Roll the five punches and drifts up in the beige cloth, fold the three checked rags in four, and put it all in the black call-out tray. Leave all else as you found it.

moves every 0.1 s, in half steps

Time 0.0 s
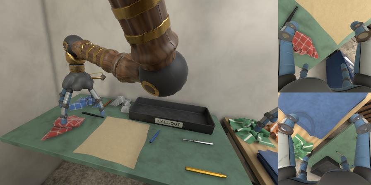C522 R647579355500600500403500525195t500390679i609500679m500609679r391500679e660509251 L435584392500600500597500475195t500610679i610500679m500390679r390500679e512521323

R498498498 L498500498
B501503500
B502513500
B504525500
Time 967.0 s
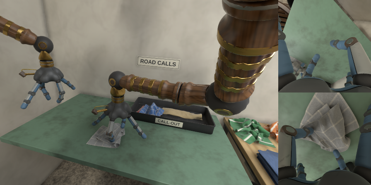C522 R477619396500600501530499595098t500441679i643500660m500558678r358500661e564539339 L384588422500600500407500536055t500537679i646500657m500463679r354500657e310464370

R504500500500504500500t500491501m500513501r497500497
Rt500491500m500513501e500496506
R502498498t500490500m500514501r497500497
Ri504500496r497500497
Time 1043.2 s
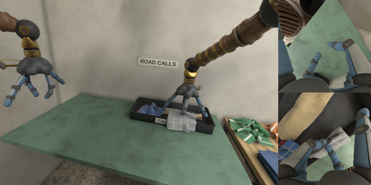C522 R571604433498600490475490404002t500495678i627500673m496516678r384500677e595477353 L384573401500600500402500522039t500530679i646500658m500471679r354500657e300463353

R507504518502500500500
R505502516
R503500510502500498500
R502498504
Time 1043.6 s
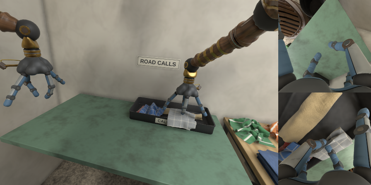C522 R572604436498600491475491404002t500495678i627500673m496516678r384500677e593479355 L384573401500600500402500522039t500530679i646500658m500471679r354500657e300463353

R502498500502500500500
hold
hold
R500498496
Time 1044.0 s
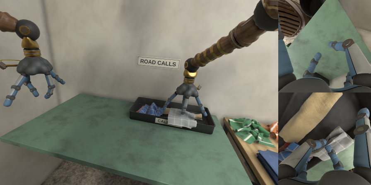C522 R572604437498600492475492404002t500495678i627500673m496516678r384500677e593479355 L384573401500600500402500522039t500530679i646500658m500471679r354500657e300463353

hold
hold
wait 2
R502500500
R504504502
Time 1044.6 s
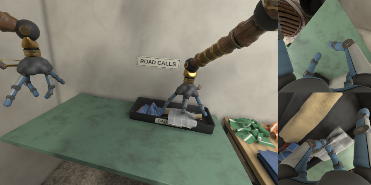C522 R573604437498600492475492404002t500495678i627500673m496516678r384500677e593479355 L384573401500600500402500522039t500530679i646500658m500471679r354500657e300463353

R504508504500502500500
R506508506502502500500
R506508508
R506510508502502500500
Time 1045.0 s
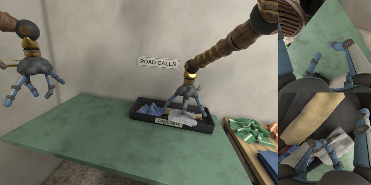C522 R573606439498600492474492404002t500495678i627500673m496516678r384500677e591481356 L384573401500600500402500522039t500530679i646500658m500471679r354500657e300463353

R505508510
R505506510502502498500e481510515
R505506510e479510517
R505506510
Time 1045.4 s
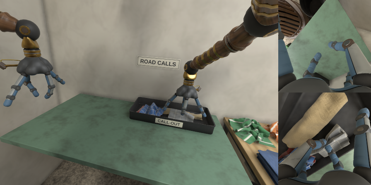C522 R574608442498600493473493404002t500495678i627500673m496516678r384500677e589483358 L384573401500600500402500522039t500530679i646500658m500471679r354500657e300463353

R507506510502500500500
R505506510504502500500
R505504512
R507502512502502498500
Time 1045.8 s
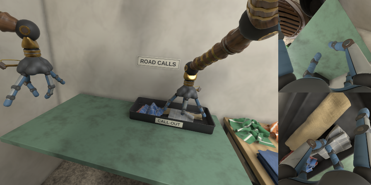C522 R576610445498600495472494404002t500495678i627500673m497516678r384500677e587486359 L384573401500600500402500522039t500530679i646500658m500471679r354500657e300463353

R505500512504502498500
R505498512506502498500
R507498512506502498500
R505498510506502498500
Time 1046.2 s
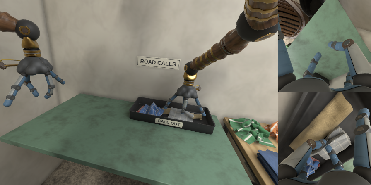C522 R577610449500600498470498405002t500495678i627500673m497516678r384500677e585487359 L384573401500600500402500522039t500530679i646500658m500471679r354500657e300463353

R504498508
R504496504504500500500
hold
hold
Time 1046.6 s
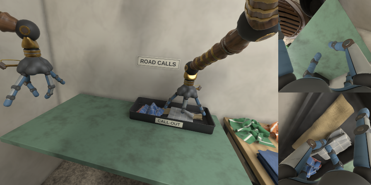C522 R577610450500600500470500405002t500495678i627500673m497516678r384500677e586487359 L384573401500600500402500522039t500530679i646500658m500471679r354500657e300463353

hold
hold
hold
hold
hold
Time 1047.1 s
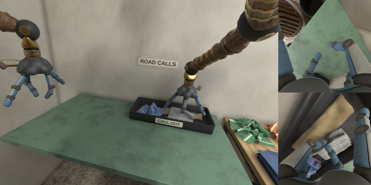C522 R577610450500600500470500405002t500495678i627500673m497516678r384500677e586487359 L384573401500600500402500522039t500530679i646500658m500471679r354500657e300463353

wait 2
Rt500508495i504500497r498500499
Rt500501497i510500493m503492496r487500493
Rt500492500i517500487m503498500r483500491
Rt500489501i517500487m503501501r478500486
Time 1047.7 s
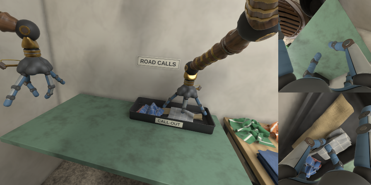C522 R577610450500600500470500405003t500491678i633500669m497514677r374500672e586487359 L384573401500600500402500522039t500530679i646500658m500471679r354500657e300463353

Rt500490501i511500491m503503502r481500487
Rt500494501i508500493r486500489
Rt500499500
hold
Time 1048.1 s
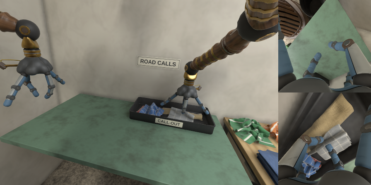C522 R577610450500600500470500405015t500482679i643500660m500517679r356500660e586487359 L384573401500600500402500522039t500530679i646500658m500471679r354500657e300463353

Rr496500497
hold
Rr497500497
Rt500496500m500504500
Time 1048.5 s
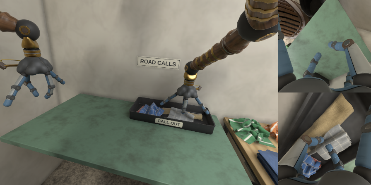C522 R577610450500600500470500405014t500483679i644500659m500517679r354500657e586487359 L384573401500600500402500522039t500530679i646500658m500471679r354500657e300463353

R502498498504500498500
R502498500508500496500
R502498500514500497500e512486495
R502496502516500495500i502500498
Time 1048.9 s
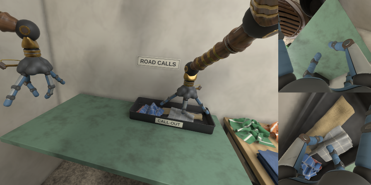C522 R578610451502600506470506405022t500479679i644500659m500521679r354500657e588484358 L384573401500600500402500522039t500530679i646500658m500471679r354500657e300463353

R504494502516500495500
R504496502516500495500t500497500m500503500
R504496502518500495500i503500497
R502496502518500497500e519504483
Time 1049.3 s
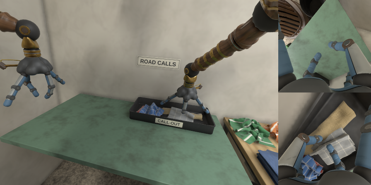C522 R578609452506598521471522407027t500477679i644500660m500523679r354500657e592480355 L384573401500600500402500522039t500530679i646500658m500471679r354500657e300463353

R504496504516500497500
R502496506516500497500e513514485
R504494506518500497500e517516479
R502496504518500497500t500499500m500501500
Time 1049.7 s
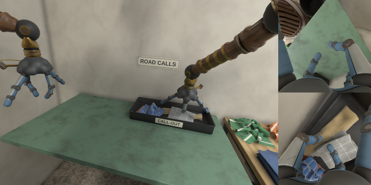C522 R579608454509595531471532410028t500476679i644500660m500524679r354500657e597481350 L384573401500600500402500522039t500530679i646500658m500471679r354500657e300463353

R502496506516500495500
R502496508514500495500
R504496508514500497500
R504496506514500497500
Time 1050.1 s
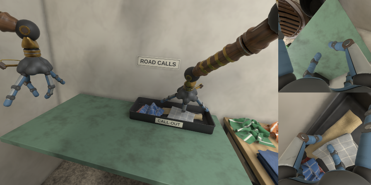C522 R579607457512590543473544415030t500475679i644500660m500525679r354500657e599482348 L384573401500600500402500522039t500530679i646500658m500471679r354500657e300463353

R502496502512500499500
R502496500
hold
R500498500502500498500
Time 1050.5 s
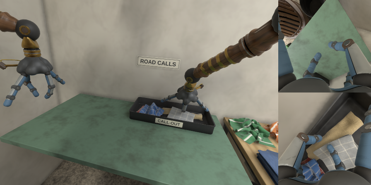C522 R580607458512588546473548417030t500475679i644500660m500525679r354500657e600483346 L384573401500600500402500522039t500530679i646500658m500471679r354500657e300463353

hold
hold
hold
R500488496498500502500
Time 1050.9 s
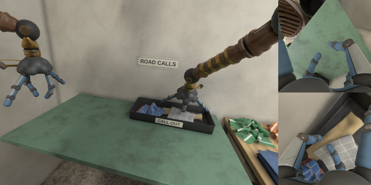C522 R580607458513587547473548417030t500475679i644500660m500525679r354500657e600483346 L384573401500600500402500522039t500530679i646500658m500471679r354500657e300463353

R500476494496500504500
R499464490494502506500
R497456484490506505500
R495456480487514509500
